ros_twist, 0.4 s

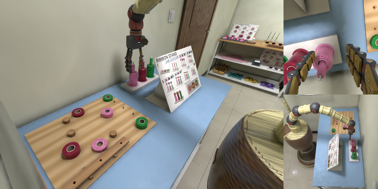R 735 -195 947, 1 0 -100, 28 96 0, 70. Base. Camera 288 416 1262, 44 -70 -55, -83 -56 5

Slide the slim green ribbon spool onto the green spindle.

twist: {linear: {x: -0.162, y: 0.171, z: -0.008}, angular: {x: 0.00, y: 0.00, z: 0.00}}
gripper: {position: 0.070}
cmd_vel: {linear: {x: 0.000, y: 0.000}, angular: {z: 0.000}}
